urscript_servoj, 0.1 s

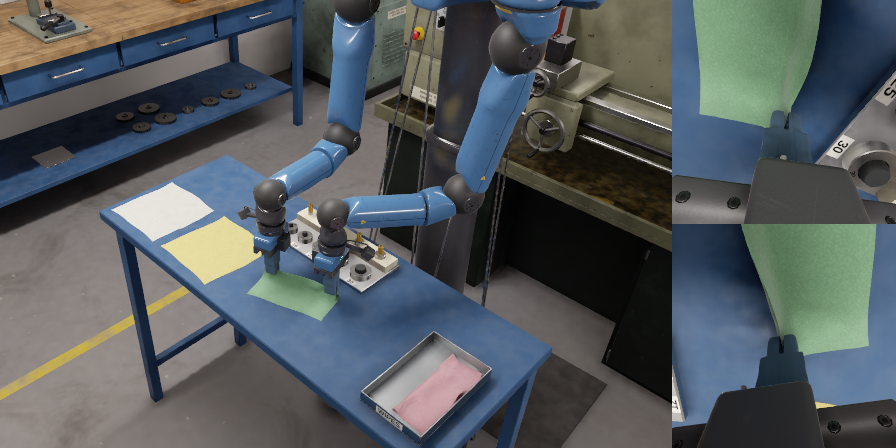R joints -9 2 95 0 -96 -97, 477 -162 31, 0 0 -100, 97 26 0, 2. L joints -34 5 92 -1 -96 -42, 435 -1 33, -1 0 -100, -97 -25 0, 2. Torso joints 796. Base. Camera 1381 792 1141, -62 -51 -59, -65 76 3
servoj([-0.1487, 0.0403, 1.6631, -0.0077, -1.6788, -1.6844]) # right
rq_move(250) # right
servoj([-0.5861, 0.0958, 1.5972, -0.0133, -1.6753, -0.7316]) # left
rq_move(250) # left
set_torso([0.796])
set_base([0.000, 0.000, 0.0000])

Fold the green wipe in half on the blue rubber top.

servoj([-0.1450, 0.0229, 1.6574, -0.0076, -1.6556, -1.6881]) # right
rq_move(255) # right
servoj([-0.5988, 0.0827, 1.5867, -0.0130, -1.6520, -0.7188]) # left
rq_move(255) # left
set_base([0.000, 0.000, 0.0003])
